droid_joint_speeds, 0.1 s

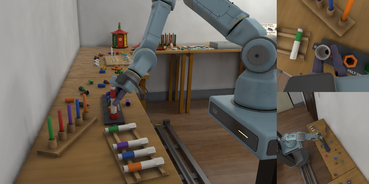R joints 54 50 40 127 -34 -19 -19, 544 -81 75, 60 38 -70, 53 -85 0, 17. Torso joints 493. Base. Camera 589 703 361, -15 -94 -30, -99 16 0

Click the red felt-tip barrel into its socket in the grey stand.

[-0.02, 0.03, -0.04, 0.00, 0.02, -0.05, -0.02, 1.00, 0.000, 0.000, 0.000, 0.00]
